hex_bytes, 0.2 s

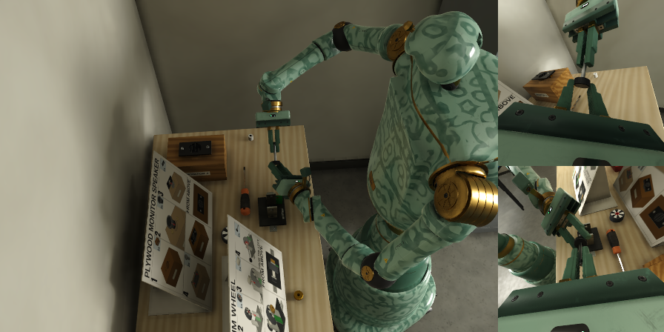R 24 1244 962, 4 58 -81, -100 1 -4, 7. L 27 1274 912, -49 13 86, 75 56 35, 26. Base. Camera 1415, -4 81 58, 100 5 0

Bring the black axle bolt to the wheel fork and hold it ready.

800800800800800800FFF800800800800800800FFF800800800
